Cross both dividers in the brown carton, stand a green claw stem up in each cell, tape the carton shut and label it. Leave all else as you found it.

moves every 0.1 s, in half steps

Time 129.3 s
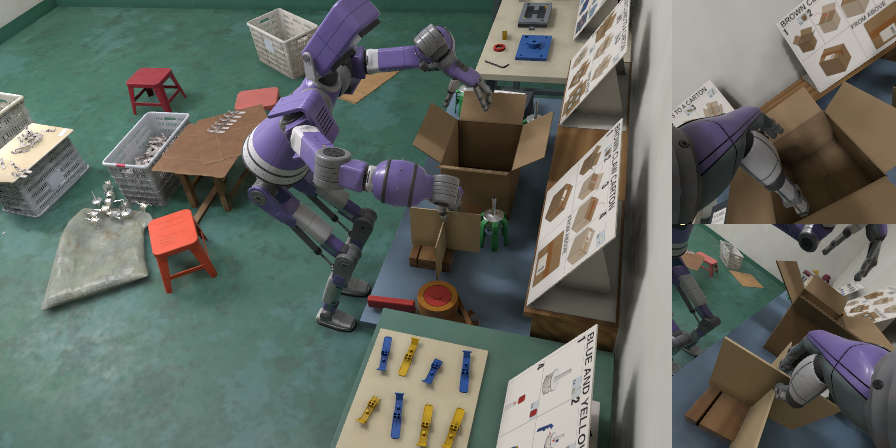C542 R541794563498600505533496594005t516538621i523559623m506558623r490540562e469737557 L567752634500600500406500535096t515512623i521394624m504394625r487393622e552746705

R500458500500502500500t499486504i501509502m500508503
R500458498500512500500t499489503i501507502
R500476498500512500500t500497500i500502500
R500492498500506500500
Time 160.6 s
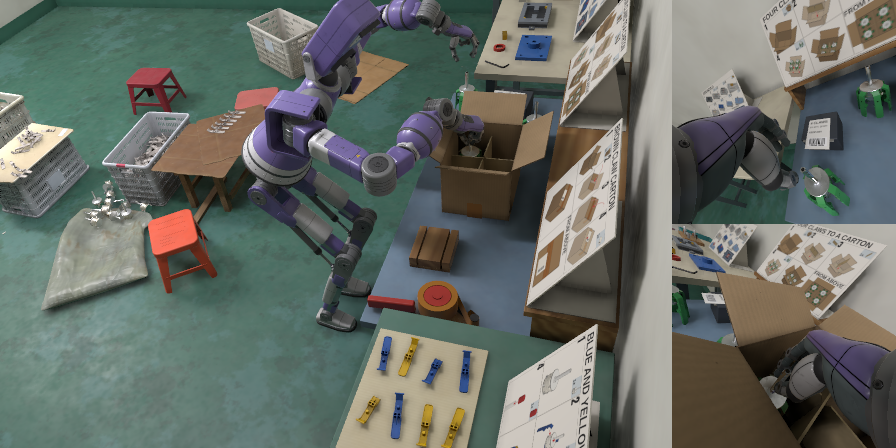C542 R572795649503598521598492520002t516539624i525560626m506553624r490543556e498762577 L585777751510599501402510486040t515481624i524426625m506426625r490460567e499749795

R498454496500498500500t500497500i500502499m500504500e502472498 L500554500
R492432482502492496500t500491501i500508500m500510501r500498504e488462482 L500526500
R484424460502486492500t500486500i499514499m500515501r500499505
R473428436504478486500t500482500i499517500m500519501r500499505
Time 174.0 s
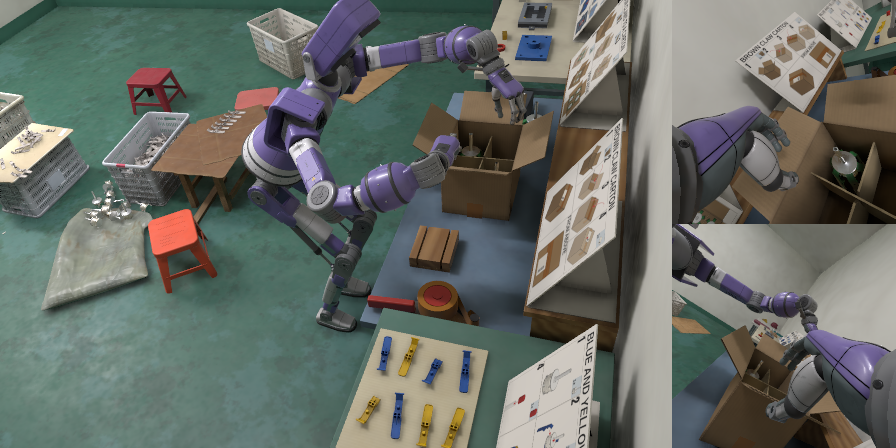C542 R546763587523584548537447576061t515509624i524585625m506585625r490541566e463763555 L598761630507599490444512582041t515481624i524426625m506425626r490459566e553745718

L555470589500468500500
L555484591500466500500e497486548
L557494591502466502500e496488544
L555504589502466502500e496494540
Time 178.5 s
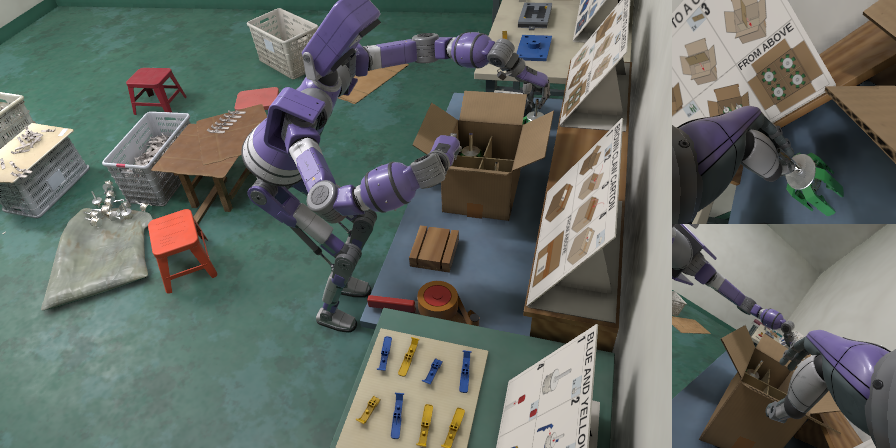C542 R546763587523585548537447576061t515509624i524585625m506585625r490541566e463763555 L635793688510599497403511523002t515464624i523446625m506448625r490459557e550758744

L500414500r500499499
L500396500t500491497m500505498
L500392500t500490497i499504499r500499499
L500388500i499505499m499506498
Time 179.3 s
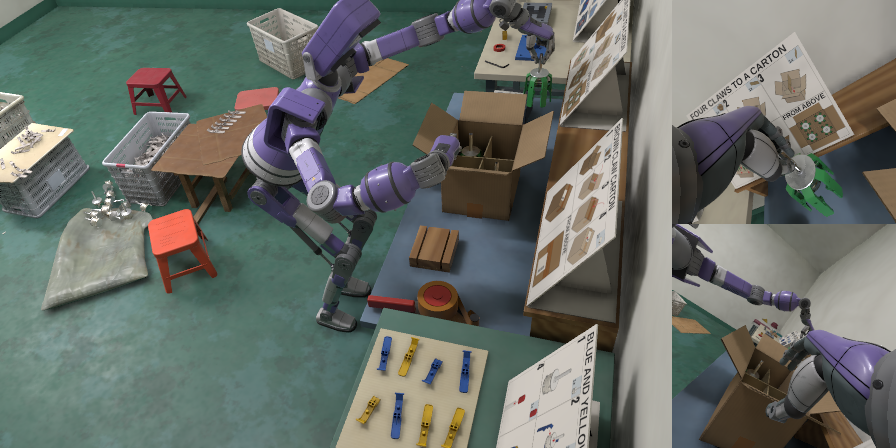C542 R546763587523585548537447576061t515509624i524585625m506585625r490541566e463763555 L635750688510599497403510523001t515464624i524447625m506449625r490457556e551736734

L494392492502504500500
L482402476502514500500
L468414460500524498500
L459440448500532498500
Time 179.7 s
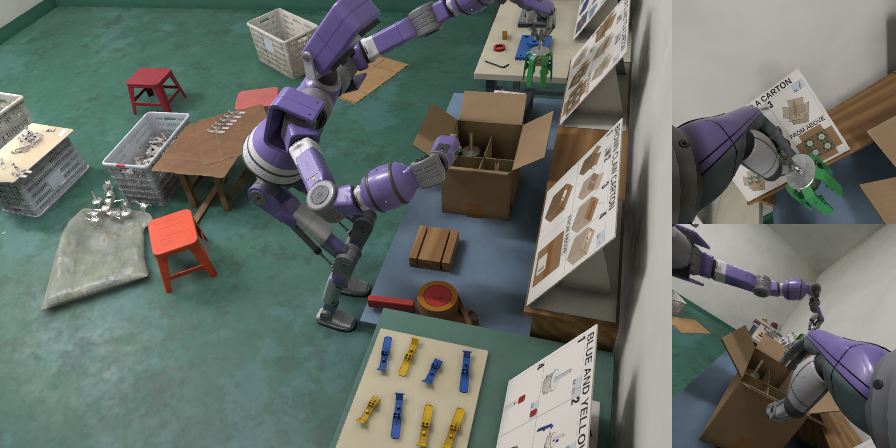C542 R546763586523585548537447576061t515509624i524585625m506585625r490541566e463763555 L631729683510599497406510533001t515464624i524447625m506449625r490457556e549723724

L453468444500534500500
L451488439500536500500
L451496439500538500500
L451502439500538500500
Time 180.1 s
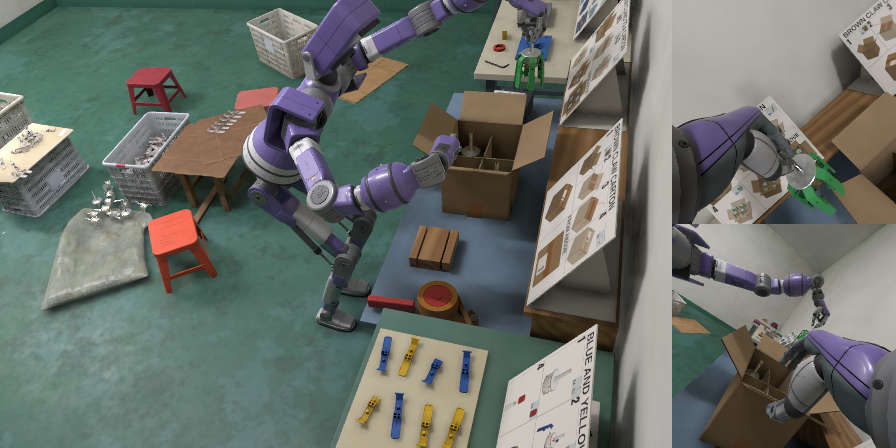C542 R546763587523585548537447576061t515509624i524585625m506585625r490541566e463763555 L621725671509599494418511556001t515464624i524447625m506449625r490457556e549723723

L451504439500538500500e502508494
L451512437500538502500e502510492
L451520437500538502500
L451530439498538502500
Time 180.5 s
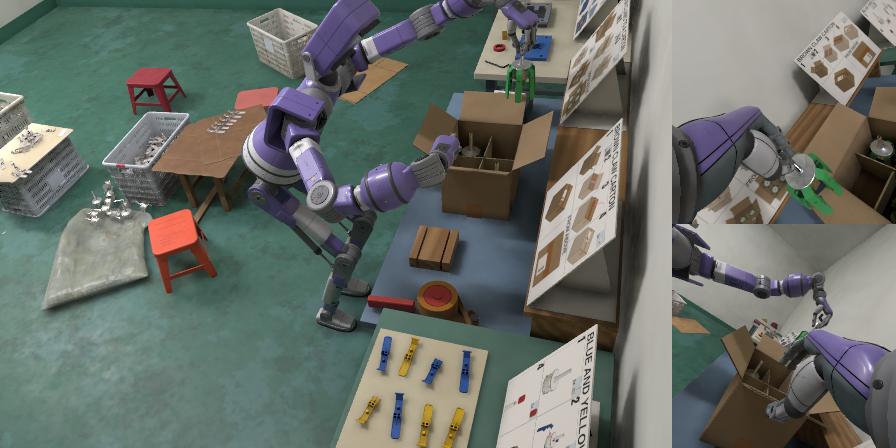C542 R546763587523585548537447576061t515509624i524585625m506585625r490541566e463763555 L610727658507599493436510576001t515464624i524447625m506450625r490457556e550726721

L453542442498538500500
L455554442500536500500t499489496i499503499m500504498
L455562444500534500500
L462554454500528502500
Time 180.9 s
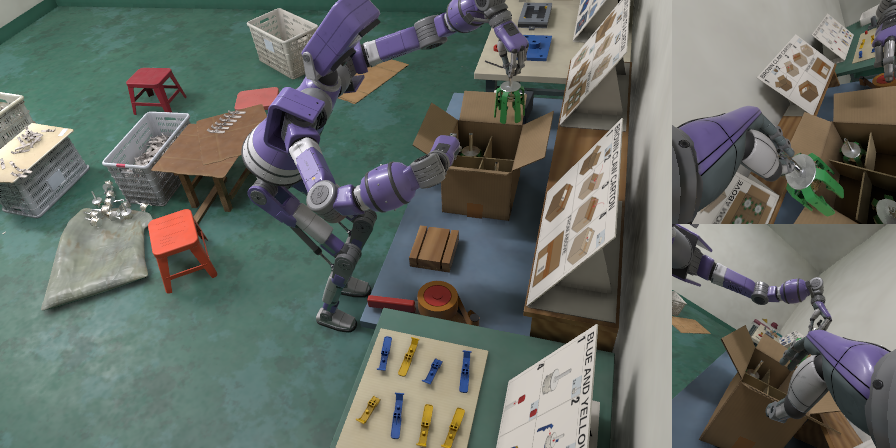C542 R546763587523585548537447576061t515509624i524585625m506585625r490541566e463763555 L600738645505599491458510590001t515464624i524446625m507449625r490457556e552734719

L474540468500520502500
L486522484
hold
hold
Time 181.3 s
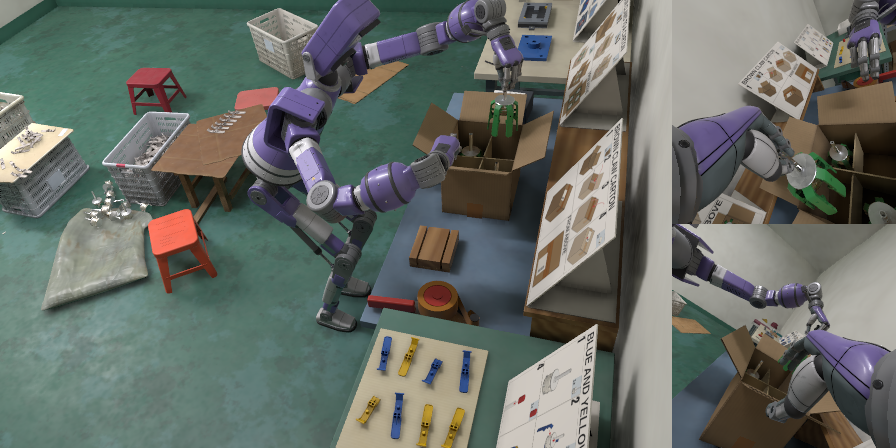C542 R546763587523585548537447576061t515509624i524585625m506585625r490541566e463763555 L597744641504599491466510594002t515464624i524446625m507449625r490457556e553738718

hold
L500518502496500498500
L498536502494502496500e504528530
L504548502
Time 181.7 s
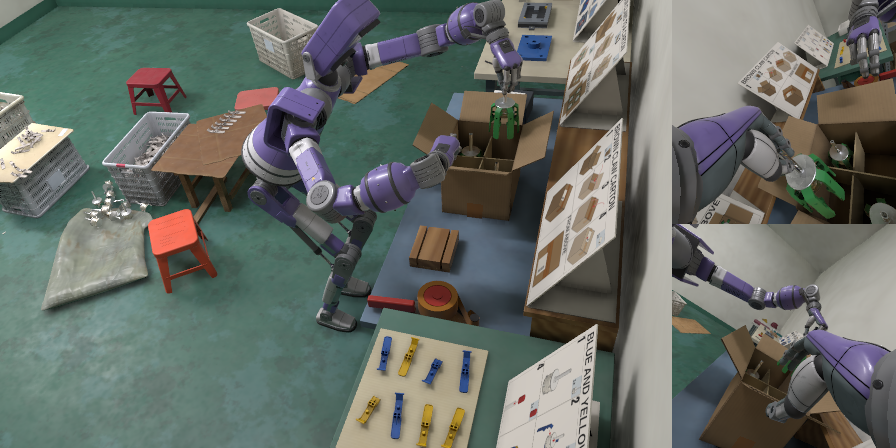C542 R546763586523585548537447576061t515509624i524585625m506585625r490541566e463763555 L597747641505599488467513594002t515464624i524446625m507449625r490457556e553742721

L510548498
L510552496
L508554496
L502560500
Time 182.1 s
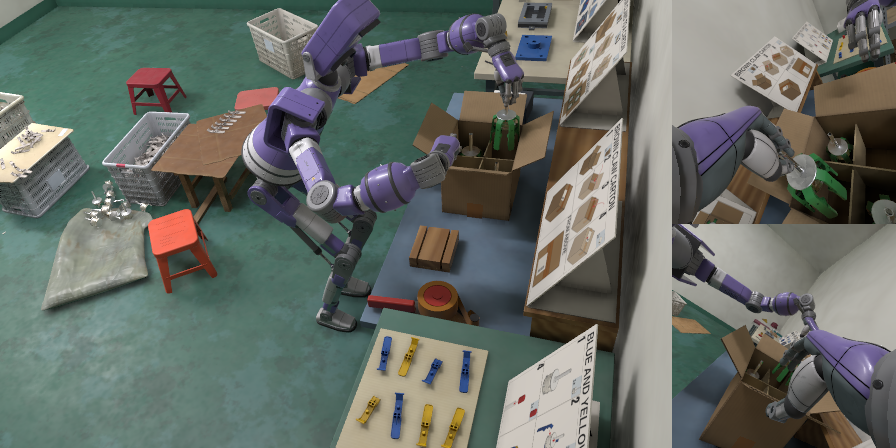C542 R546763586523585548537447576061t515509624i524585625m506585625r490541566e463763555 L599758640505599488467513594002t515464624i524446625m507449625r490457556e553748723

L498564500t500490497i499504498m499506497
L498582502
L496596502
L494600502e494550524
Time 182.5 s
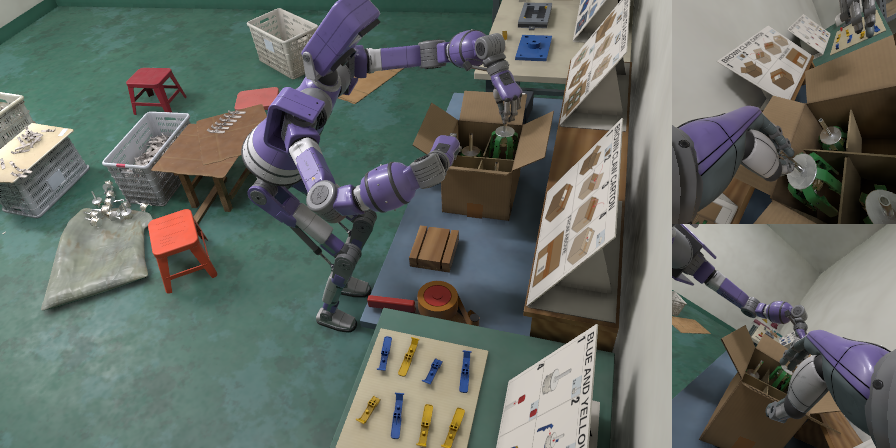C542 R546763587523585548537447576061t515509624i524585625m506585625r490541566e463763555 L598772641505599488467513594001t515464624i524446625m506449625r490457556e553758727

L494590502e492542524
L496572502
L498552502
L500536500
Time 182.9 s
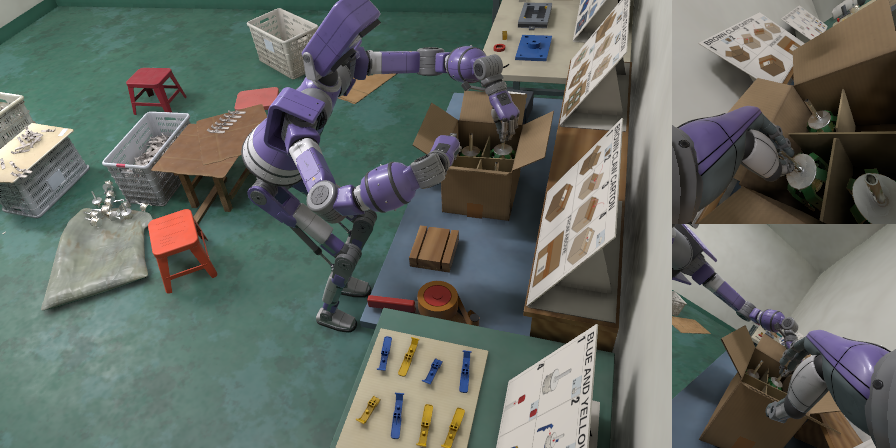C542 R546763587523585548537447576061t515509624i524585625m506585625r490541566e463763555 L597791641505599488467513594001t515464624i524446625m506449625r490457556e551766731

L500530498
L500518500
L500506500
hold
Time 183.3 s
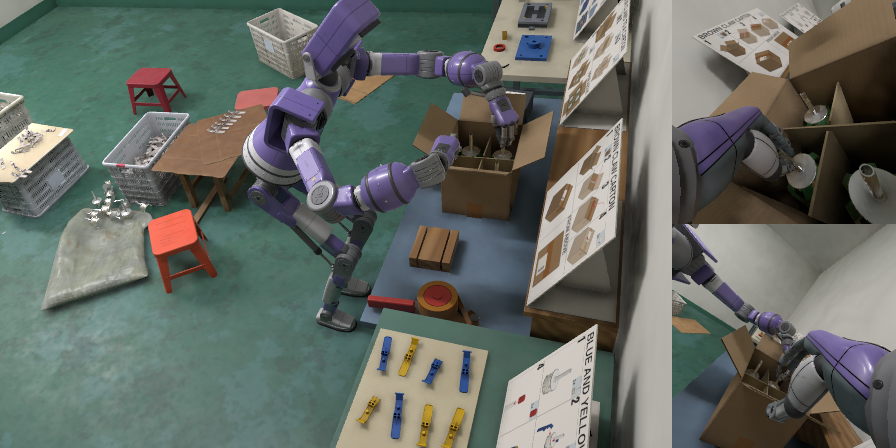C542 R546763587523585548537447576061t515509624i524585625m506585625r490541566e463763555 L597795641505599488467513594001t515464624i524446625m506449625r490457556e551768731

hold
L500500500t500495499i500502500m500503499
Lt500500499i500501500m500501500
Lt500501500i500499500m500499500
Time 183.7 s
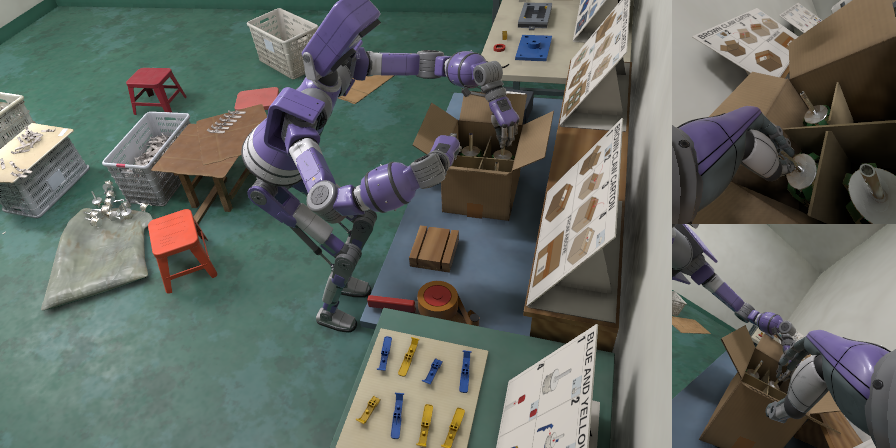C542 R546763587523585548537447576061t515509624i524585625m506585625r490541566e463763555 L597795641505599488467513594003t515465624i524446625m507448626r490457556e551768731

Lt500501500i500498500m500498500
Lt500502500i500497500m500497500
Lt500503500i500497500m500497500
Lt500508500i500491500m500486499r500501504
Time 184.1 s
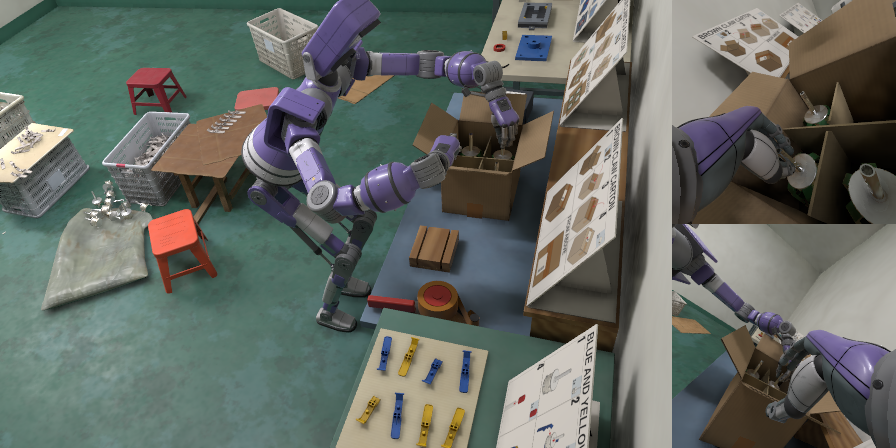C542 R546763587523585548537447576061t515509624i524585625m506585625r490541566e463763555 L597795641505599488467513594008t515467624i524443625m507446626r490457556e551768731

Lt500513500i500486500m500482499r500502506
Lt500514500i500485500m500482500r500503507
Lt500508500m500490500r500501505
Lr500500504
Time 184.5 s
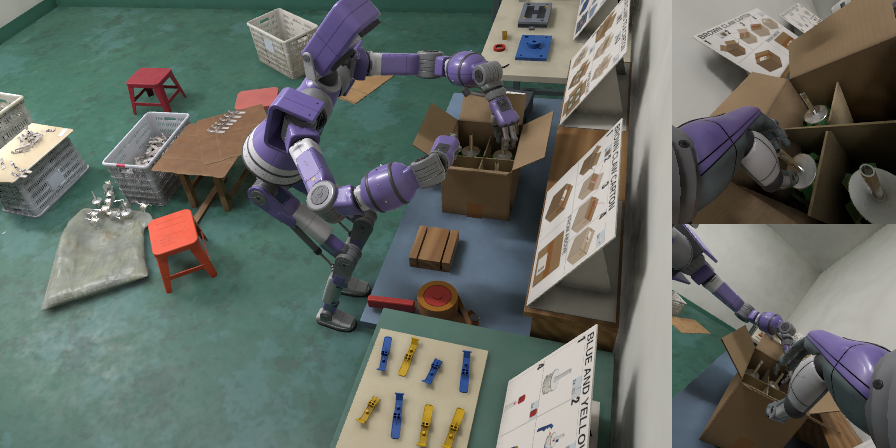C542 R546763587523585548537447576061t515509624i524585625m506585625r490541566e463763555 L597795641505599488467513594040t515481624i524427625m507426625r490460564e551768731

hold
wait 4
L500486500
L500462500
L498434504500496500500
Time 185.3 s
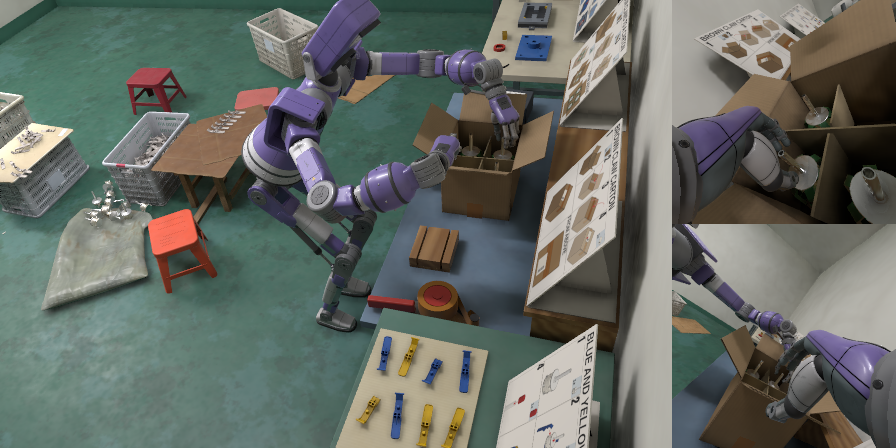C542 R546763587523585548537447576061t515509624i524585625m506585625r490541566e463763555 L597793641505599488467513594040t515481624i524426625m507425625r490459566e551766731

L496412512498492502500
L494400526496488504500
L492396536494482506500e502450526
L492392544494478508500e500446530
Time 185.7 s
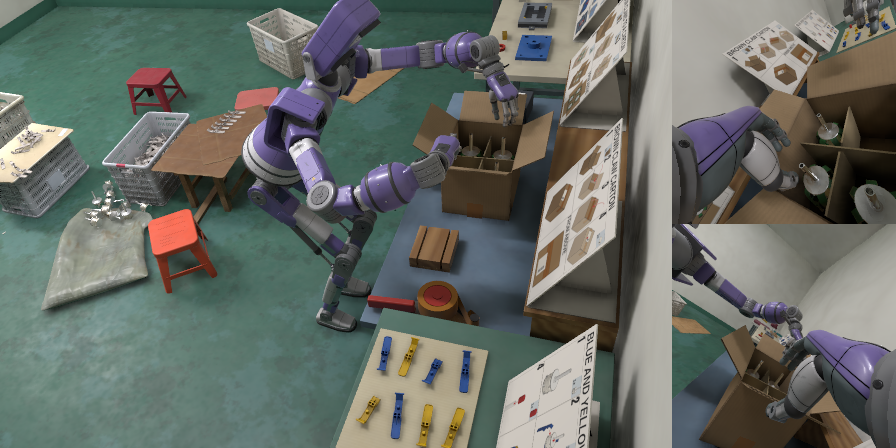C542 R546763587523585548537447576061t515509624i524585625m506585625r490541566e463763555 L596772645504599486459515590040t515481624i524426625m507425625r490459566e552758734

L490392548494476510500e496448532
L487406552492472510500
L485420562490468510500
L485444568490466512500
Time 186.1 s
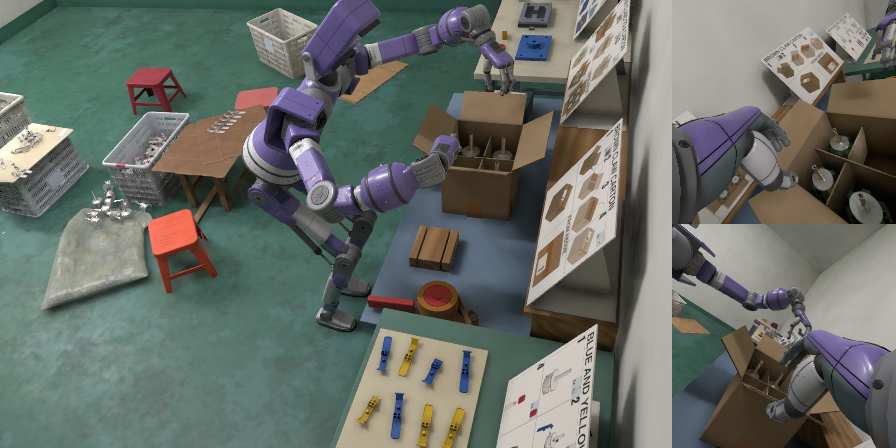C542 R546763586523584548537446576061t515509624i524585625m506585625r490541566e463763555 L594752656501598480441517579040t515481624i524426625m507425625r490459566e551749741

L483462572490464514500
L483478570488464514500
L483490570488464514500
L483500570490464514500
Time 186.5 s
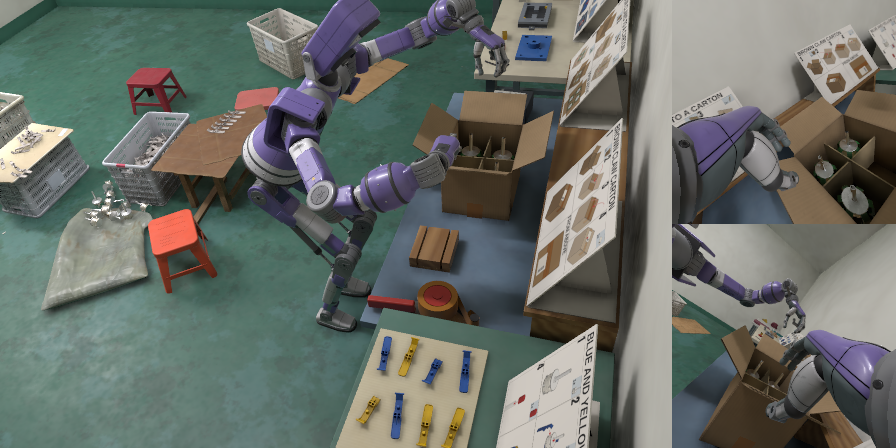C542 R546763587523584548537446576061t515509624i524585625m506585625r490541566e463763555 L590747671498596471421516559040t515481624i524426625m507425625r490459566e546749754

L483510572490464514500
L485528568490464512500
L485550566490466512500
L487576554492472510500e445518567
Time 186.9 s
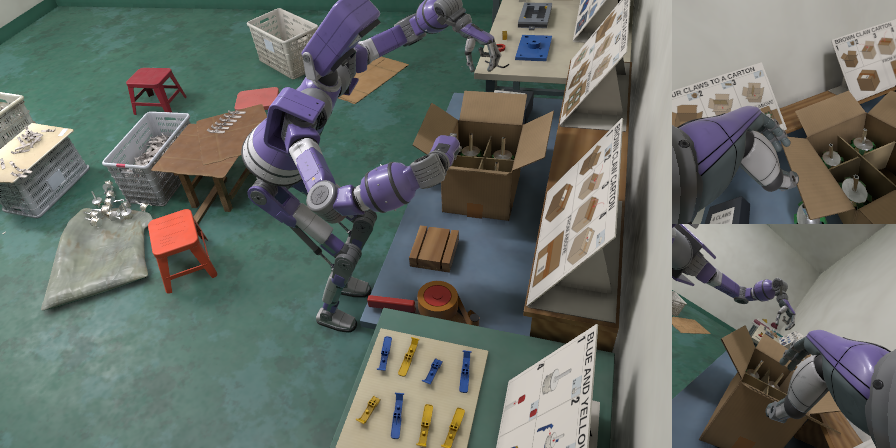C542 R546763587523584548537446576061t515509624i524585625m506585625r490541566e463763555 L587750683498593464408513538040t515481624i524426625m507425625r490459566e537752768

L492596532496484506500e449518555
L496610514498494504500
L500616504
L500602500
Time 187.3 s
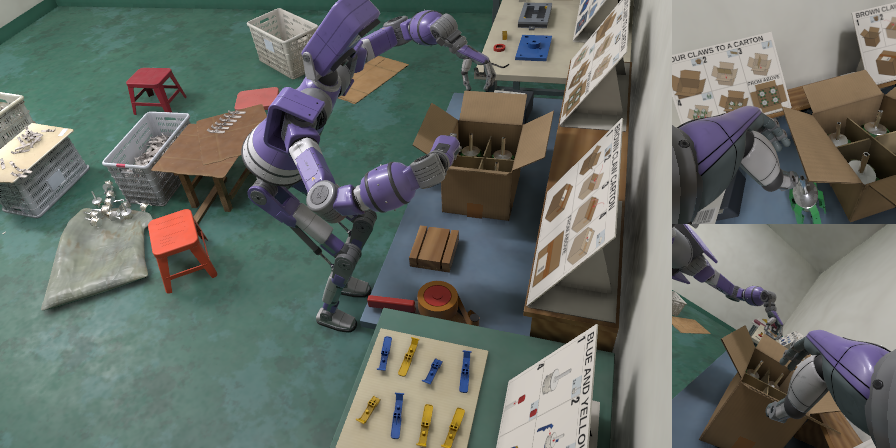C542 R546763587523585548537447576061t515509624i524585625m506585625r490541566e463763555 L586774689498592461405510528040t515481624i524426625m507425625r490459566e528756778

L500578500
L500548500
hold
L500504500
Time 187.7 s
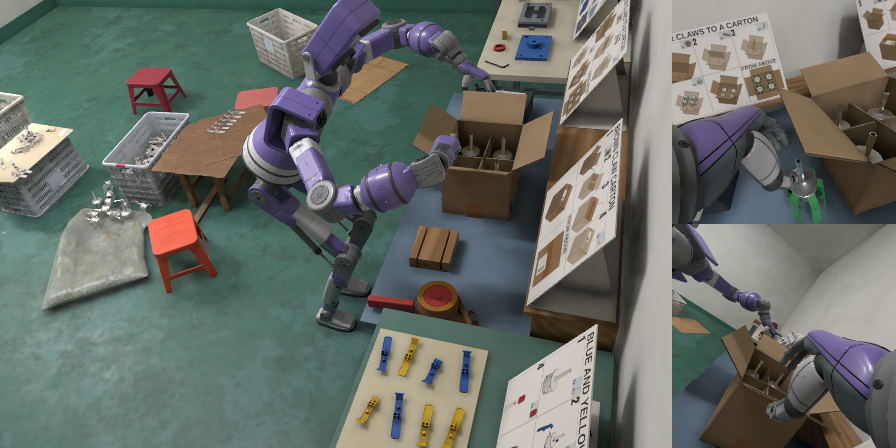C542 R546763587523585548537447576061t515509624i524585625m506585625r490541566e463763555 L586785689498592461405510528040t515481624i524426625m507425625r490459566e526759779

hold
hold
L500514492t500495500i500505500m500504500
L502530484
L500540480i500505500m500504500
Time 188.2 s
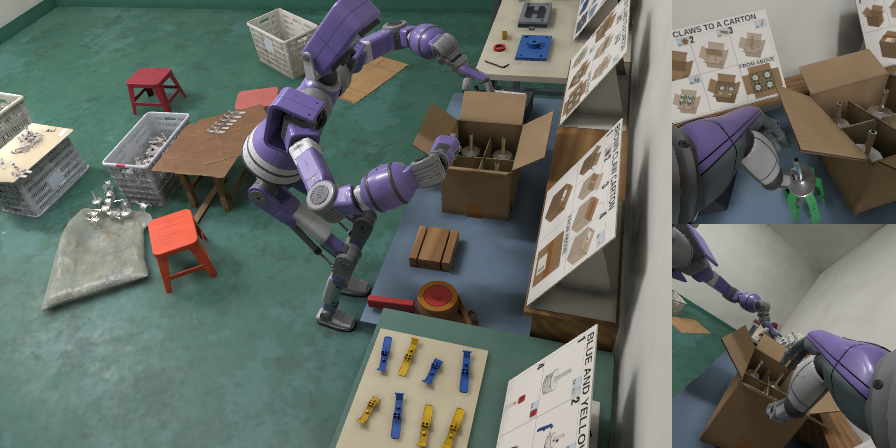C542 R546763587523585548537447576061t515509624i524585625m506585625r490541566e463763555 L585787688498592461405510528036t515479624i524428625m507427625r490459566e526760778

L498540482t500496500i500505500m500504500
L496540484i500505500m500504500
L496534488t500497500i500505500m500504500
L498518494t500496500i500505500m500504500
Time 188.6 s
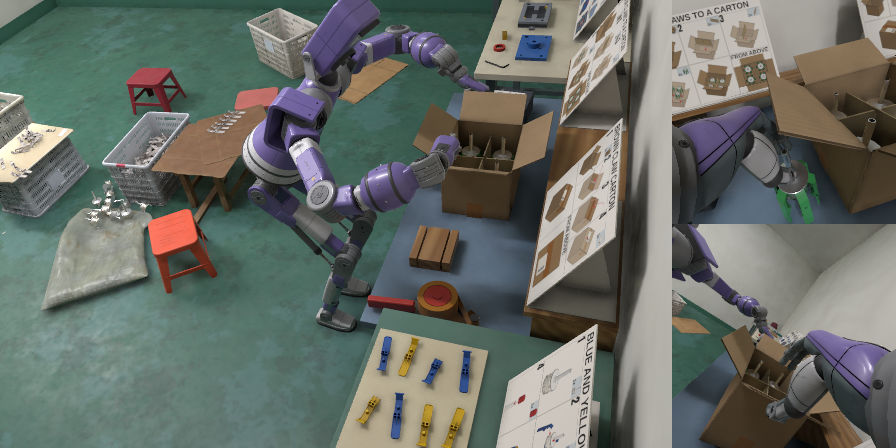C542 R546763587523585548537447576061t515509624i524585625m506585625r490541566e463763555 L585796684498592461405510528025t515474624i524435625m507433625r490459566e527764777

Li500505500m500504500
Lt500496500i500505500m500504500
Lt500496500i500505500m500504500
Lt500496500i500505500m500504500
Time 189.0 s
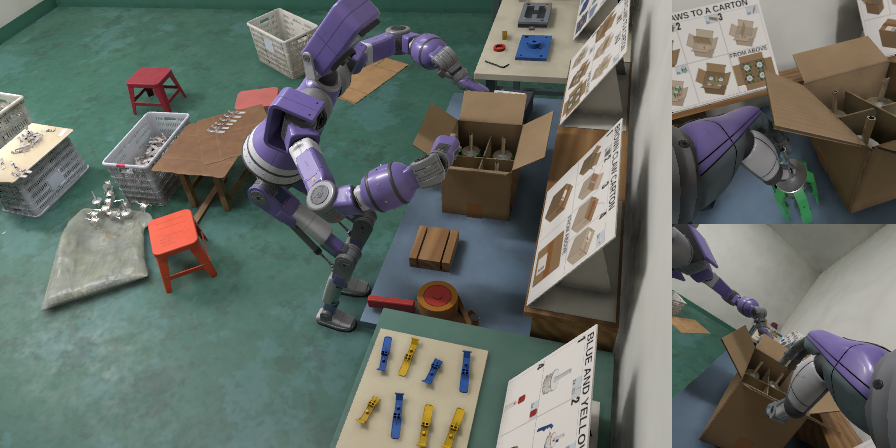C542 R546763587523585548537447576061t515509624i524585625m506585625r490541566e463763555 L585797684498592461405510528017t515470624i524441625m507437625r490459566e527764777

Lt500496500i500506500m500505500
Lt500496500i500506500m500505500
Lt499496500i499505500m500505500
Lt499496500m500505500
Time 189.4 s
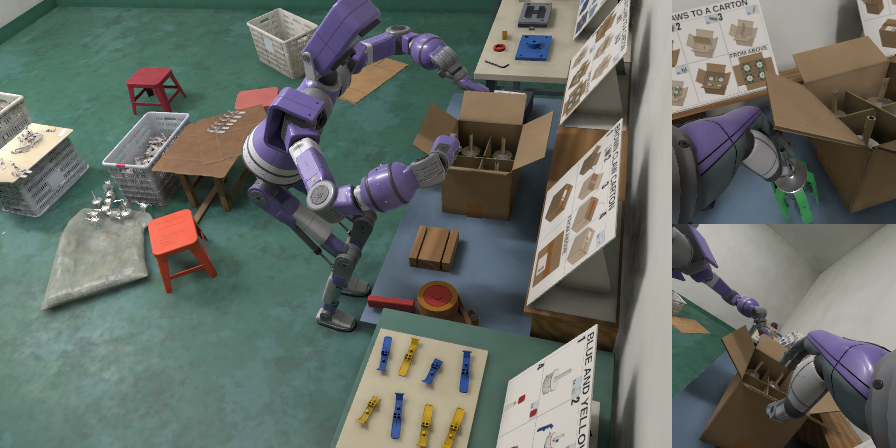C542 R546763587523585548537447576061t515509624i524585625m506585625r490541566e463763555 L585797684498592461405510528005t515465624i524447626m507443625r490459566e527764777

Lt499500500m500502500
Lt500495498i499504498
Lt501491497i499506498m499502498r500500498
L500498500t502487496i499506498m499504498r500500497
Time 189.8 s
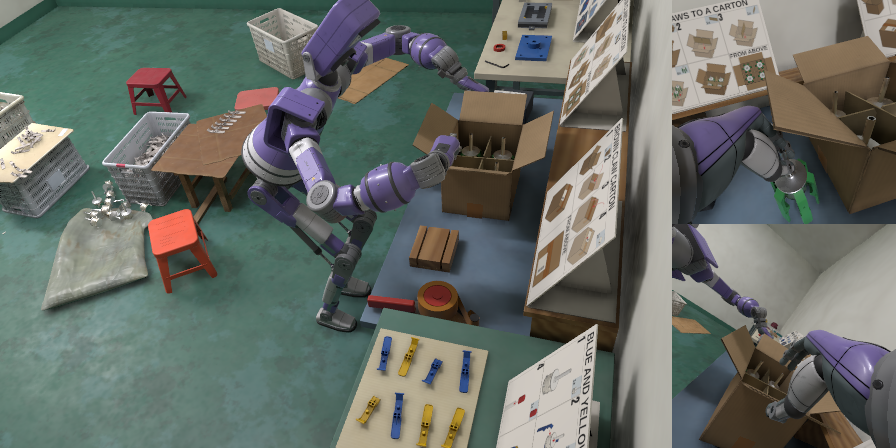C542 R546763587523585548537447576061t515509624i524585625m506585625r490541566e463763555 L585797684498592461405510528003t515465624i524449625m507444625r490459565e527764777

L502482506t501488496m499504497
L506464516i498506498m500505498r500500497
L514452538r500500497
L521448558i499502499m500507497
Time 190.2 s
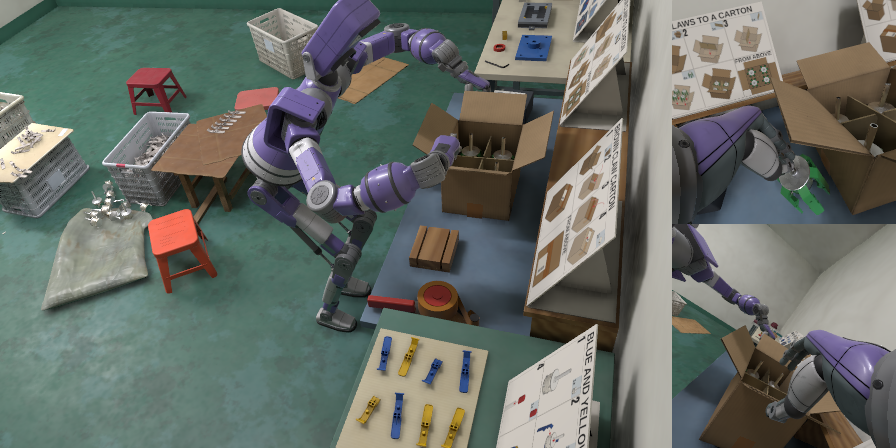C542 R546763586523585548537447576061t515509624i524585625m506585625r490541566e463763555 L586791688498592461405510528000t516462623i523452625m506444625r490459561e526761778

L525444566r500500497
L523438560
L514420538
L506402520t499491497r500499498e512476492
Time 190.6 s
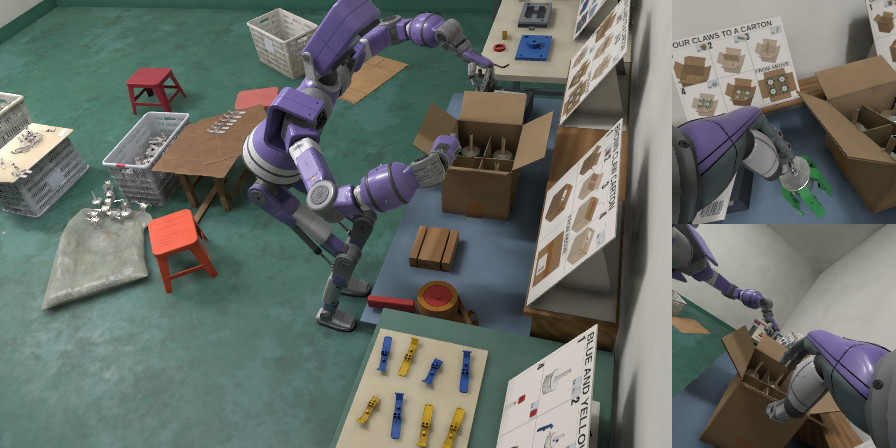C542 R546763587523585548537447576061t515509624i524585625m506585625r490541566e463763555 L591778700498592461405510528000t516462623i523452625m506444625r490459558e522756782

L502390506e524476482
L502390502
L500392500r500499499
L500392500
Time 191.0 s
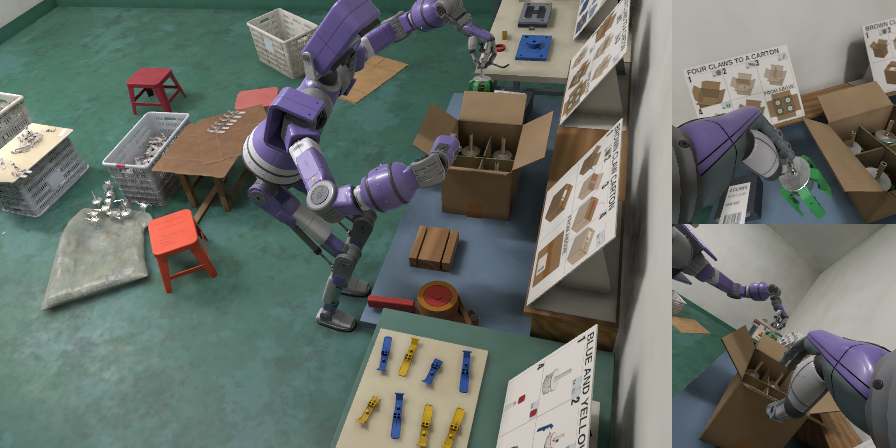C542 R546763587523585548537447576061t515509624i524585625m506585625r490541566e463763555 L591758701498592461405510528000t516462623i523452625m506444625r490458557e528752778

L500388498
L498388494
Re500502500 L492398478500504500500e539452450
L484414456500508500500
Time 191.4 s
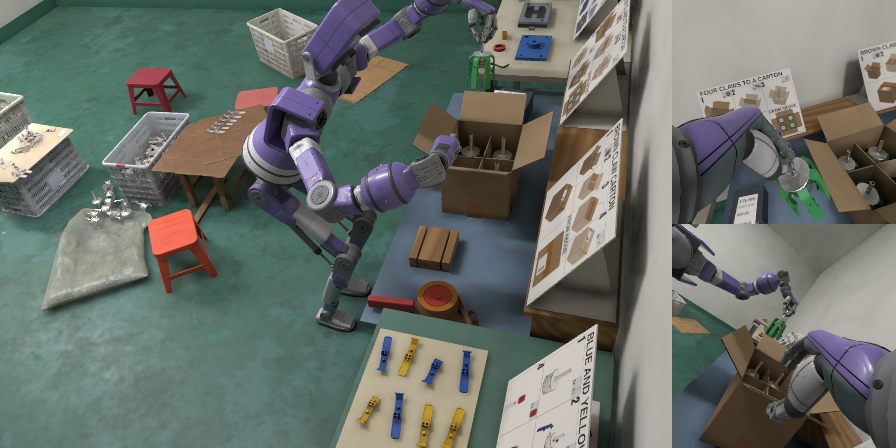C542 R546763587523585548537447576061t515509624i524585625m506585625r490541566e463763555 L590732699497592461405510529000t516462623i523452625m506444625r490458556e537744768

L475446430500514500500
L469476408500520500500t498491498i500501500m499508496r500499499
L465494398500522500500
L463498396500522498500
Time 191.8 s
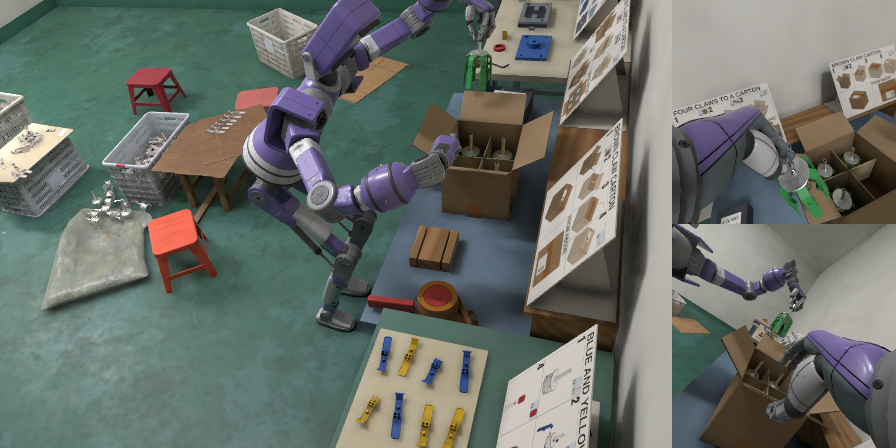C542 R546763587523585548537447576061t515509624i524585625m506585625r490541566e463763555 L585725684493592462409509539000t515462624i523451625m506444625r490457556e544739756

L463500398500522498500e523490446
L463502398500522500500
L463502396498524502500
L465506398498522500500i499505498
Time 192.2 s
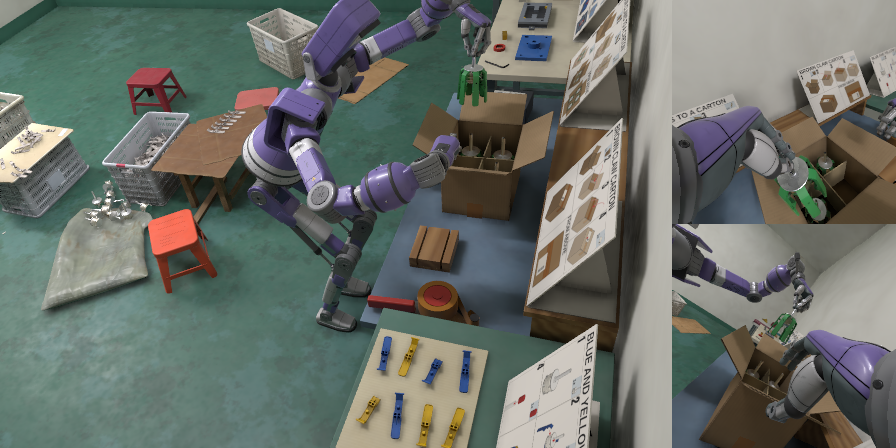C542 R546763587523585548537447576061t515509624i524585625m506585625r490541566e463764555 L577725662487592464416509554000t515462624i523451625m505444625r490457555e549736743

L463516398500522500500
L465524402500522500500
L465538404498522500500
L467548408498520500500e509520446
